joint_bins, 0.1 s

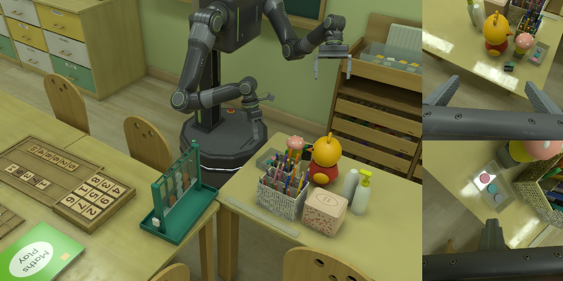R joints 3 41 120 -148 101 -37, 439 -406 645, 30 -14 -94, 76 -56 33, 0. L joints 57 -20 81 14 -104 145, 611 -123 842, 29 -51 -81, -92 -37 -10, 110. Torso joints 494. Camera 1056 -1510 1580, -48 63 -60, 81 59 -2

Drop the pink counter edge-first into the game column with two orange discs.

134 124 118 129 133 110 1 128 128 128 128 128 128 255 128
